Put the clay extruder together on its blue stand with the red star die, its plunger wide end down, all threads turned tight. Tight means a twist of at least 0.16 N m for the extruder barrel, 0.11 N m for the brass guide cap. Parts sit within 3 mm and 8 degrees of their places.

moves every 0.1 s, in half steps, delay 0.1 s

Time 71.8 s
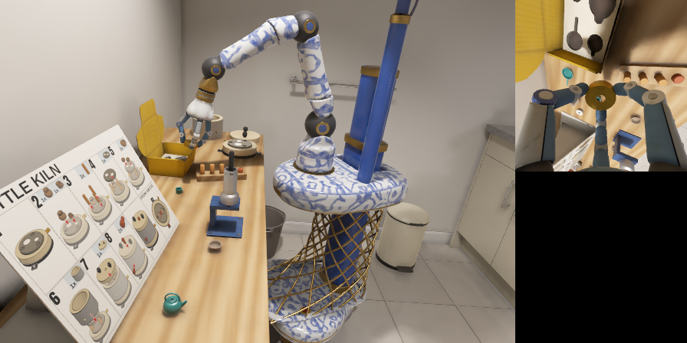C524 R455596520475596491593521471040t500470646i525514646m478513646e539500550

R512464405503460505500
R519462408503460505500
R523460409503462505500
R528456412505462505500
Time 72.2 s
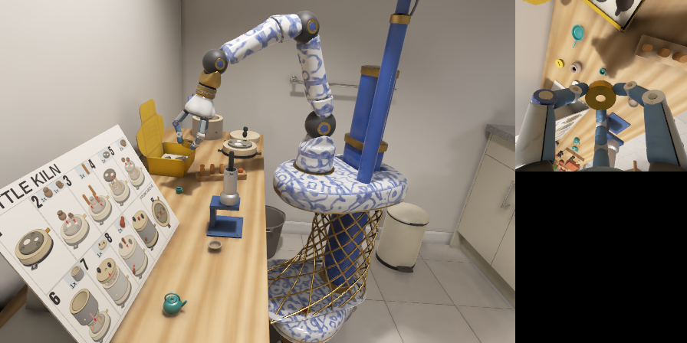C524 R458587498474596485596526503040t500470646i525514646m478513646e539500547

R535454415505460503500
R540454418505460503500
R545452423505462503500
R550450426505462503500
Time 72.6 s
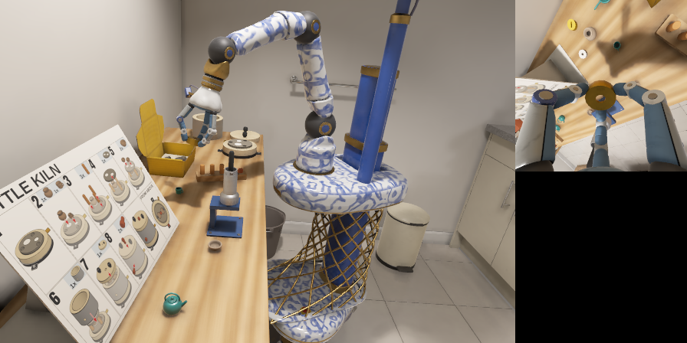C524 R466578480476595482591528531040t500470646i525514646m478513646e540500544

R554450427506462501500
R557452431506462499500
R558456435510462498500
R558460436511462496500
